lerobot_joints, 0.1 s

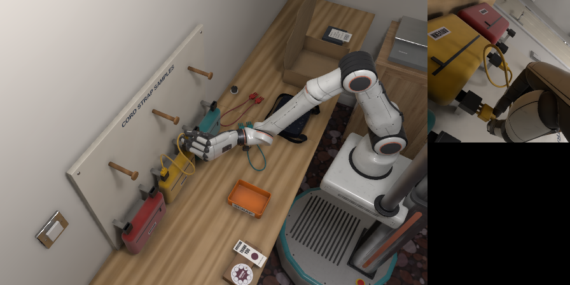R joints -31 27 121 4 -70 -63, 682 397 255, 99 13 1, -13 99 -1, 0, tips 21 51 178, 23 79 180, 9 62 105, -14 57 94, -30 56 85. Torso joints 541. Camera 114 1022 1368, 34 -48 -81, -82 -57 0
{"j1.pos": -31.0, "j2.pos": 27.5, "j3.pos": 120.6, "j4.pos": 3.6, "j5.pos": -69.8, "j6.pos": -63.2, "grip.pos": 0, "thumb_x.pos": 20.6, "thumb_y.pos": 51.5, "thumb_z.pos": 177.6, "index_x.pos": 23.2, "index_y.pos": 79.0, "index_z.pos": 179.7, "middle_x.pos": 8.9, "middle_y.pos": 61.7, "middle_z.pos": 105.1, "ring_x.pos": -13.9, "ring_y.pos": 56.9, "ring_z.pos": 93.6, "little_x.pos": -30.1, "little_y.pos": 55.7, "little_z.pos": 84.6, "t1.pos": 541.5}

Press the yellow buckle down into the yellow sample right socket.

{"j1.pos": -30.7, "j2.pos": 28.6, "j3.pos": 120.8, "j4.pos": 4.0, "j5.pos": -71.2, "j6.pos": -62.9, "grip.pos": 0, "thumb_x.pos": 23.6, "thumb_y.pos": 77.5, "thumb_z.pos": 168.5, "index_x.pos": 27.7, "index_y.pos": 52.5, "index_z.pos": 169.0, "middle_x.pos": 8.9, "middle_y.pos": 61.2, "middle_z.pos": 101.1, "ring_x.pos": -13.9, "ring_y.pos": 57.4, "ring_z.pos": 90.1, "little_x.pos": -29.6, "little_y.pos": 55.7, "little_z.pos": 81.1, "t1.pos": 541.3}
